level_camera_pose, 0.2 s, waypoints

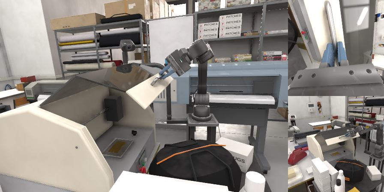R 74 99 720, -83 55 -9, -56 -81 19, 12. Camera 461, -2 25 97, 100 6 0
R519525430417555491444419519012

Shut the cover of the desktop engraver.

R519541429423563491437425521008
